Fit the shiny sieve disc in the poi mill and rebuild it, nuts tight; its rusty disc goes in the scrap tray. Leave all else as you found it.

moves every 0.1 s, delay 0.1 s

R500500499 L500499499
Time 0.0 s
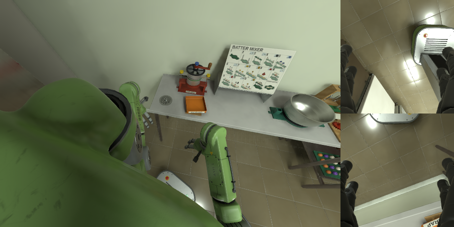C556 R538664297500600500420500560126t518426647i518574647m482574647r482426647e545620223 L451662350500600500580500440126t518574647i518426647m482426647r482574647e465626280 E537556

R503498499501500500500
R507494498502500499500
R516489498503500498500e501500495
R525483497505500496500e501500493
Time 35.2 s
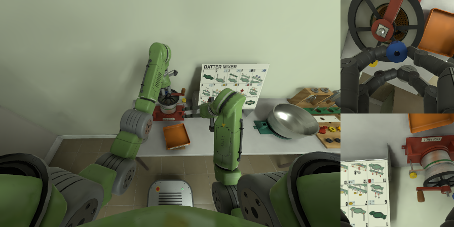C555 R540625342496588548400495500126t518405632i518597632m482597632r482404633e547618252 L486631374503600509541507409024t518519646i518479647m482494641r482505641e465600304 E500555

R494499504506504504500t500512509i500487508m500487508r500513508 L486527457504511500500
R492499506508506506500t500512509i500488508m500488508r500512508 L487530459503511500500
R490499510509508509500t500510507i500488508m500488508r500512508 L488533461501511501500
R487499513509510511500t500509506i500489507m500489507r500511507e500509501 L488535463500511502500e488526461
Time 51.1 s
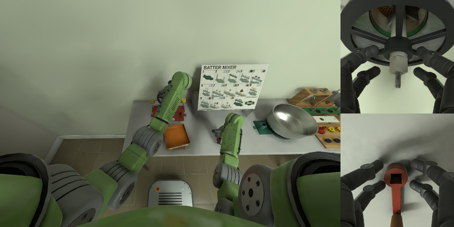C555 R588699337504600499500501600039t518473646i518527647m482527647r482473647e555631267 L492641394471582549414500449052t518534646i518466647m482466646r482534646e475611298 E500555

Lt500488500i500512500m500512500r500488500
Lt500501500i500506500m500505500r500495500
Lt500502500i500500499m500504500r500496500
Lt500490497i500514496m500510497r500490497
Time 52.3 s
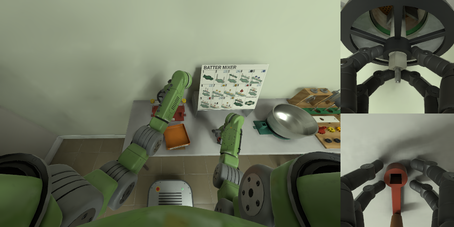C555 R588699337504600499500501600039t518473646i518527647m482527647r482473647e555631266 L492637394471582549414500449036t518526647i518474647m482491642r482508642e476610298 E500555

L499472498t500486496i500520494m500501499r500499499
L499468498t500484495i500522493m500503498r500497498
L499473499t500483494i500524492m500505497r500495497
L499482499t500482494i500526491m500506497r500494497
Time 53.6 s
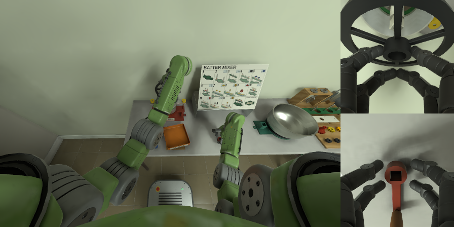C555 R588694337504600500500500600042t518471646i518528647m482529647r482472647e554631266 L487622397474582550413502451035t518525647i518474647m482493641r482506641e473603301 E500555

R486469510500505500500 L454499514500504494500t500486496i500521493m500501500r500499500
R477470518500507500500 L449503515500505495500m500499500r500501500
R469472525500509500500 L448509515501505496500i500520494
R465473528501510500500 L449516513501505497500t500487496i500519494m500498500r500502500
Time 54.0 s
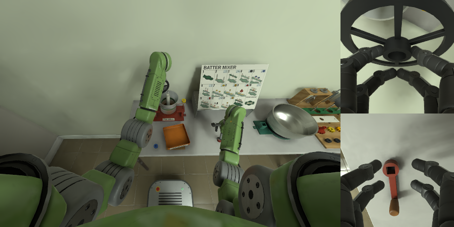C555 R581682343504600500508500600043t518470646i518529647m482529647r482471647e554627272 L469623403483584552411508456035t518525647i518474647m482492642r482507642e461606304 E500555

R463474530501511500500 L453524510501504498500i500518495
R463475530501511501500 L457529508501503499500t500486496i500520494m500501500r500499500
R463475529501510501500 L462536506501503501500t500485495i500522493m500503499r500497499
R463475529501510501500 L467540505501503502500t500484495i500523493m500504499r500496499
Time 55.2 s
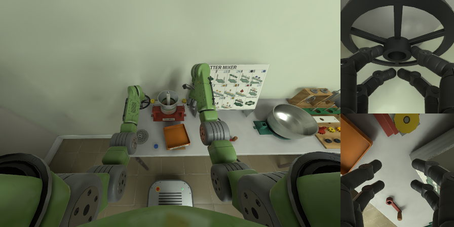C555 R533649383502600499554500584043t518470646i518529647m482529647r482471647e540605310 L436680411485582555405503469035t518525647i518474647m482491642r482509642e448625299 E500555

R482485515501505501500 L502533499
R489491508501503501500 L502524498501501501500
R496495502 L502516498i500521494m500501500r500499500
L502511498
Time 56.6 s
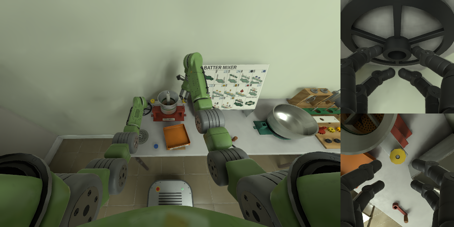C555 R526644389500600500560500580043t518470646i518529647m482529647r482471647e537601315 L437696411484582555404500471049t519532647i518468648m482483644r482516644e448627301 E500555

Lt500503500i500497499m500483503r500518503
Lm500490501
Lm500495501r500505501
hold
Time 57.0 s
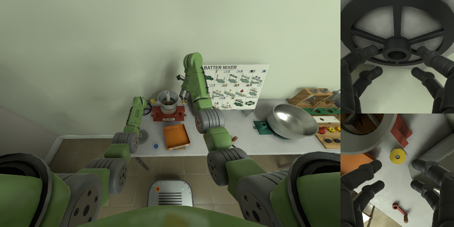C555 R526644389500600500560500580043t518470646i518529647m482529647r482471647e537601315 L437696411484582555404500471055t519535647i518464647m482467646r482533647e448627301 E500555

hold
Lm500499500r500501500
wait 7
R501500498 L501498498
hold
R501499498
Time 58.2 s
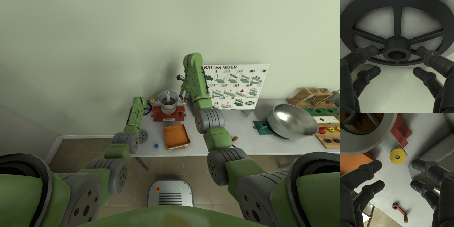C555 R526644389500600500560500580043t518470646i518529647m482529647r482471647e537601314 L437696411484582555404500471055t519535647i518464647m482465646r482535647e448627301 E500555

L501499499
hold
L500498498
L501494496
L502489494t500497500i500503500m500503500r500497500
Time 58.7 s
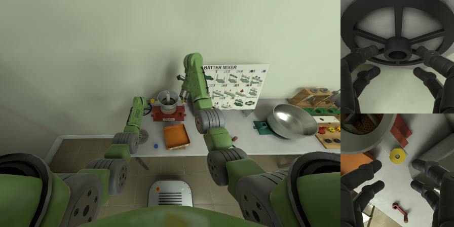C555 R526644389500600500560500580043t518470646i518529647m482529647r482471647e537601314 L437695410484582555404500471055t519535647i518464647m482465646r482535647e448627300 E500555

L503483490t500494500i500505500m500505500r500495500
L503478487499500500500i500505500
L504476488497497497500t500497499i500504499r500496499
L504475491495494495500t500490497i500514497m500514497r500486497
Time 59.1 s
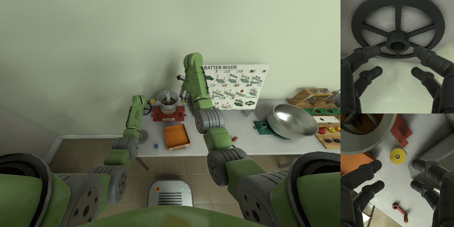C555 R526644389500600500560500580043t518470646i518529647m482529647r482471647e537601315 L439685406484584553405502468044t519529647i518470646m482470647r482530646e449629296 E500555

Re500490500 L504471494493492493500t500500499i500501500m500501500r500499500e500494506
L506466495491490491500t500502501i500499501r500502501
L509463496489489491500
L512462496489488491500t500502501
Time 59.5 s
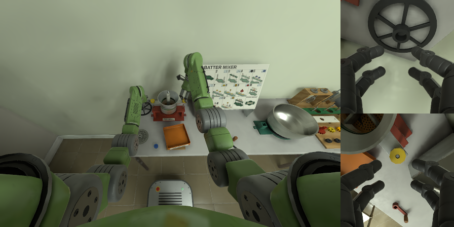C555 R526644389500600500560500580043t518470646i518529647m482529647r482471647e538598314 L441673404488590541411508456042t519529647i518471647m482472646r482529647e449623301 E500555

L515463495489488492500
L518465494489488492500
L520467492488488493500
L522469490488487493500
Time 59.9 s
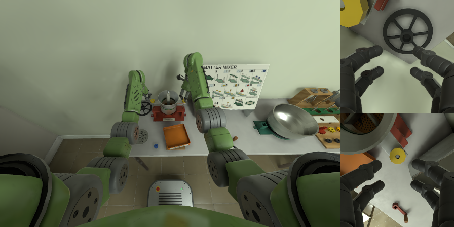C555 R526644389500600500560500580043t518470646i518529647m482529647r482471647e537599314 L450657401494597522423509437043t519530647i518471647m482471646r482530647e451612309 E500555

L523470489488487494500
L524473487488488495500
L521477487489489496500
L518481487491490497500
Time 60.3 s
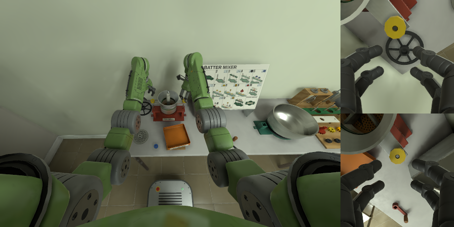C555 R526644389500600500560500580043t518470646i518529647m482529647r482471647e537599314 L460646395498600505436503423043t519530647i518471647m482471646r482530647e454600315 E500555

L513486490494493498500
L507492493496496498500
L502496496
hold
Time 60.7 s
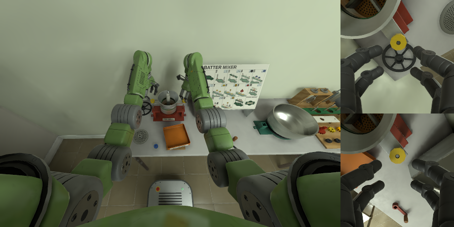C555 R526644389500600500560500580043t518470646i518529647m482529647r482471647e537599314 L463643393500600500440500420043t519530647i518471647m482471646r482530647e455596317 E500555

hold
hold
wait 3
L500500497
hold
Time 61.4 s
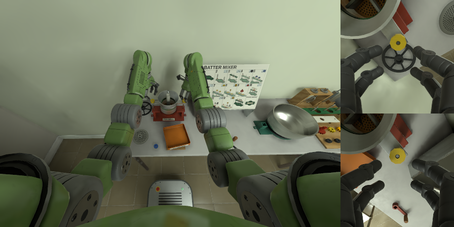C555 R526644389500600500560500580043t518470646i518529647m482529647r482471647e537599314 L463644393500600500440500420043t519530647i518471647m482471646r482530647e455596317 E500555

L500499498
hold
hold
R501502499500499500500 L500502498500499500500
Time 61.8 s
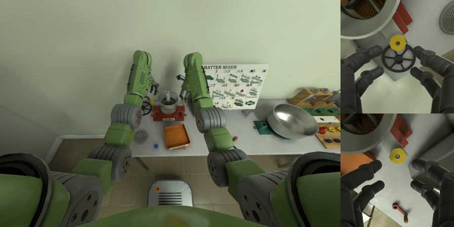C555 R526644389500600500560500580043t518470646i518529647m482529647r482471647e537599314 L463644393500600500440500420043t519530647i518471647m482471646r482530647e455597317 E500555

R501506499500497500500 L499506498500497500500
R501511499500495500500 L499511498500495500500
R501515499500493500500 L499515498500493500500
R501517499500494500500 L499517497500494500500
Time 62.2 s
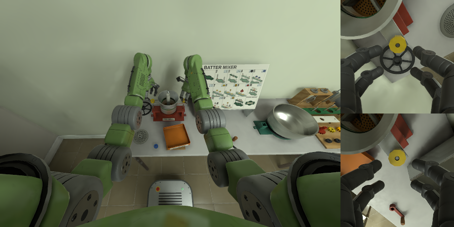C555 R526649389500600500554500584043t518470646i518529647m482529647r482471647e538601314 L462649393500600500446500416043t519530647i518471647m482471646r482530647e455600317 E500555

R501516499500496500500 L499516498500496500500
R500513499 L499512498
R500509499 L500508498
R500504498 L500504498
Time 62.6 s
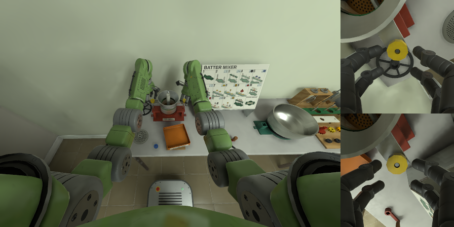C555 R526655389500600499551501586043t518470646i518529647m482529647r482471647e538604314 L462655393500600500449500414043t519530647i518471647m482471646r482530647e455603316 E500555

hold
hold
Rt500503500i500497500m500497500r500503500 Lt500497500i500503500m500503500r500497500
Rt500508500i500491500m500491500r500509500 Lt500491500i500509500m500508500r500491500
Rt500512500i500488500m500488500r500512500 Lt500488500i500512500m500512500r500488500
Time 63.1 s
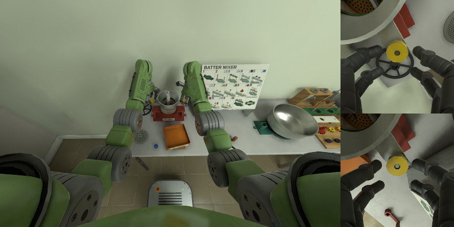C555 R526655389500600500551501586041t518472646i518528647m482528647r482472647e538604313 L462655393500600500449500414041t519528647i518472647m482472646r482528647e455603316 E500555

Rt500512500i500488500m500488500r500513500 Lt500487500i500512500m500512500r500488500
Rt500504499i500494498m500494498r500506498 Lt500496498i500506498m500505498r500494498
Rt500515493i500476489m500479490r500521490 Lt500484493i500524490m500520491r500479491
Rt500527485i500460476m500465478r500535478 Lt500472484i500540476m500534479r500465478
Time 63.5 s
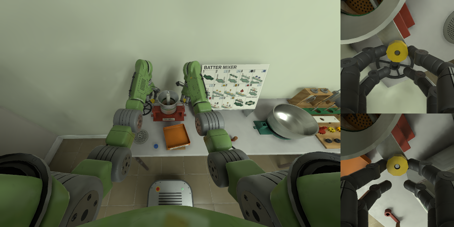C555 R526655389500600500551500586026t518479647i518521647m482516646r482484646e538604314 L462655393500600500449500414026t519520647i518478647m482483646r482516646e455603316 E500555

Rt500533481i500453469m500462473r500538473 Lt500467481i500547469m500538474r500462473
R501498499501499500500t500532482i500455470m500471480r500528480 L500498498500499500500i500545470m500528481r500473480
R501498499501493500500t500534481i500453469m500470480r500530479 L500498497501493500500t500465481i500548469m500530481r500471481
R501498500500487500500r500530480 L499498497501487500500m500529481
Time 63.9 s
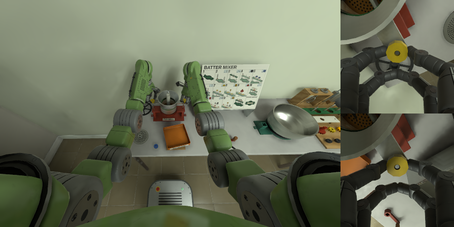C555 R526655389500600500549500587022t518481645i518520646m482505640r482495640e538604313 L462655392500600500451500413022t519518646i518480646m482495640r482504640e455604315 E500555

R502498501500484500500 L499498496500484500500t500466481
R501498501500483500500 L499498496500483500500
R501498501501483500500 L499498496500483500500
R501498501501483500500 L499498496500483500500
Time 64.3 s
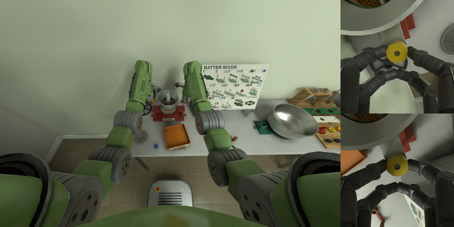C555 R527655390500600499527500596022t519481645i518519646m482505641r482495641e538603314 L462655391500600500473500404022t518518646i518480646m482495640r482505641e455606315 E500555

R501498501500483500500 L500498496500483500500
R500498502500483500500 L500498496500483500500
R500498502500483500500 L500498496500483500500
R500498501500483500500 L500498496500483500500
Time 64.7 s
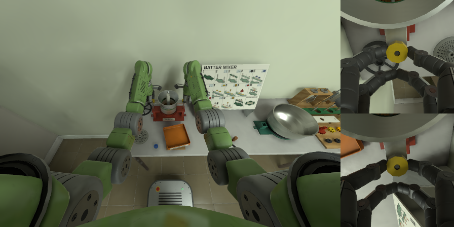C555 R527655392500600499498501600022t518481646i518519646m482505641r482495641e538601315 L461655390499600500501500400022t518518646i518480646m482495640r482505641e455607314 E500555

R500498501501483500500 L500498496500483499500
R500498501501484501500e500493505 L500498496500483499500
R500498501500484501500 L501498496500483500500
R500498501500485500500t500526487i500462479m500476485r500524485 L501498496500484500500t500473487i500538479m500523486r500477485
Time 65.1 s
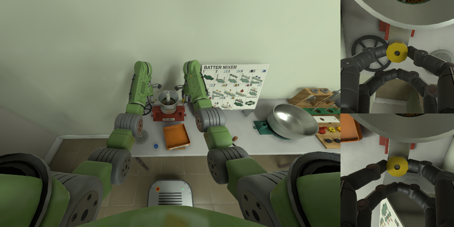C555 R527656393500600500473500596022t518481645i518519646m482505641r482495641e538599316 L462656389500600500527500404022t519518646i518480646m482495640r482505641e455609313 E500555

R500498500500490500500t500509497i500486495m500491496r500509496 L500498497500491500500t500490497i500514495m500509496r500491496
Rt500499500i500500501m500500501r500500501 L500498498500497500500t500501500i500500501m500500501r500500501
Rt500499500i500501500m500501500r500499500 Lt500501500i500499500m500499500r500501500
R500499498t500499499i500502499m500501499r500499499 Lt500501499i500499499m500499499r500501499
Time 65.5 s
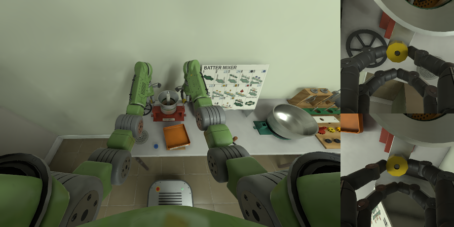C555 R527656393500600500465500594027t518478646i518522647m482507642r482493642e538599316 L462655389500600500535500406027t519521646i518478647m482493642r482507642e455609313 E500555

Rt500499499i500502499m500501499r500499499 Lt500501499i500498499m500499499r500501499
Rt500497500i500504500m500503500r500497500 Lt500504500i500496500m500493501r500507501
Rt500497500i500503500 Lt500505500i500496500m500488503r500513503
Rt500498500i500501500m500503500r500497500 Li500498500m500486504r500514504
Rm500510503r500489503 Lt500501501m500489504r500512504
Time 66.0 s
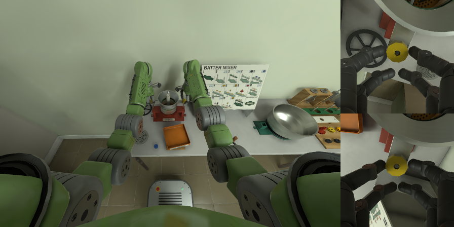C555 R527656393500600500465500594033t518475646i518525646m482510642r482491642e538599316 L462655389500600500535500406035t519525646i518475646m482485643r482515643e455609313 E500555

Rt500500501i500500501m500512504r500487504 Lm500493502
Rm500512504r500488504 Lm500496501r500504501
Rm500508502r500492502 Lm500497501
Rm500505501
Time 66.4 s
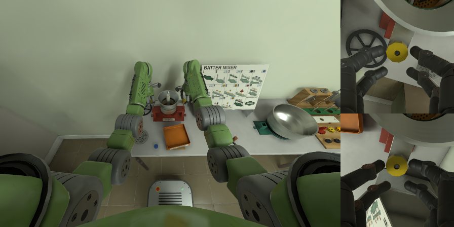C555 R527656393500600500465500594034t518475647i518525647m482522646r482478646e538599316 L462656389500600500535500406035t519525647i518474646m482476646r482524646e455609313 E500555

Rm500503501 Lr500501500
R500499500500501500500 L500499497501501500500
R501498507500507500500r500499501 L499499490501507500500
R504497513501513500500 L497498483500513500500
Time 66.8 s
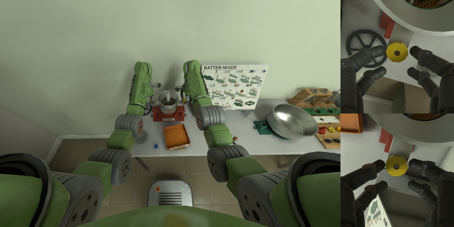C555 R527656395500600499469501595036t518473647i518525647m482525647r482476646e537597318 L462655387500600501531501405037t519525647i518473646m482475647r482525646e455611312 E500555

R510497514501510500500 L491499482499510500500i500502500
R513498509 L487500488i500509499
R508499488t500511498 L492501510i500515498
R501499465t500510498 L499500533i500514498
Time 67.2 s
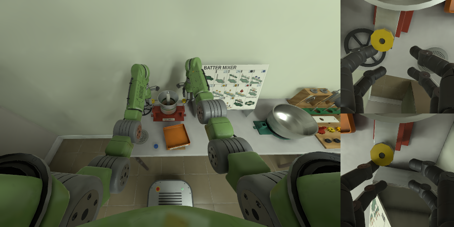C555 R531655398500600500477500597037t518472647i518525647m482525647r482475647e539597320 L458655384500600500523500403039t519525647i518470647m482475647r482525646e453611311 E500555

R493500466t500504499 L507498531i500504500
R487499482t500499500 L514497514i500499501
R481500487i500492498 L519497507t501491498
R480501488i500484497 L519498509t501486497
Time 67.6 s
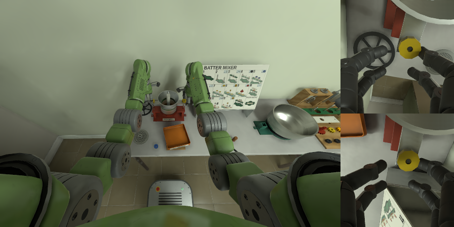C555 R526655388500600501478499598046t518476646i518538649m482525647r482475647e538603311 L463655394500600499522499402043t518536648i518476647m482475647r482525646e455604319 E500555

R488501506i500482496 L511499494t501484497
R496501531i500483497 L503498468t500491498r500499500
R505499532i500490497 L495499464t500494498i500509497m500510497r500489497
R513497516t500499500i500501500 L487499479t500503501i500499500m500499500r500499500
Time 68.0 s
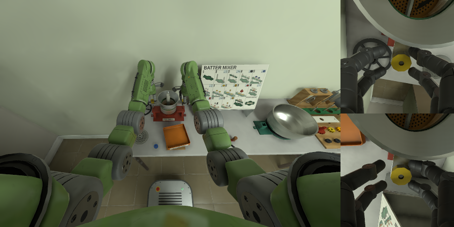C555 R523656395499600498478501597035t519469647i518520645m482525647r482475647e536597319 L465655386500600501522501402037t519522645i518469648m482476646r482524646e456611311 E500555

R519497508t499507499i500505502 L481500487i500506498m500499500
R521498509t499514498 L482501487i500514497
R515498497t499517498i500504501e506508497 L489501502i500518497
R504499472t500516497i500502500e503529476 L497500528i500517496e499478526
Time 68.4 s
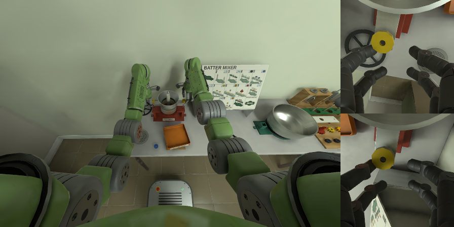C555 R530655399500600499477501597038t518470647i518524647m482525647r482475647e539597321 L458655384500600500523500403040t519525647i518468647m482476646r482524646e453613310 E500555

R496500463 L504499535i500511497
R488499476t500499500 L512497520i500501500
R482500487t500495501 L518497508i500495502
R480501488t500494501i500487498 L519498509t501487498
